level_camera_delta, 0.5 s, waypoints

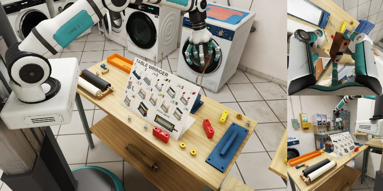R 290 539 876, 25 95 -21, 34 -29 -89, 102, tips 0 -63 147, 50 -18 150, 36 50 147, -32 42 149, -59 -19 147. Base. Camera 879, 0 67 75, 100 1 0

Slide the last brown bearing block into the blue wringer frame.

R495527519502518493485t500501500i491505499m499500500r507494499l500500500 B500500500
